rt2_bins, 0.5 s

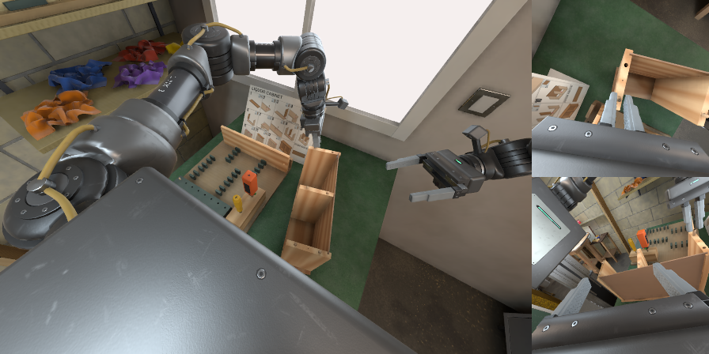R 502 -106 396, -54 77 -34, 84 47 -27, 110. L 609 148 300, 9 -29 -95, -96 -29 -1, 13. Base. Head 34 55. Camera 110 40 762, 47 32 -82, 56 -83 0

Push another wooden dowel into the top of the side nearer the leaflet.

0 128 128 128 128 128 128 1 128 128 129 128 128 128 254 128 128 128 128 128
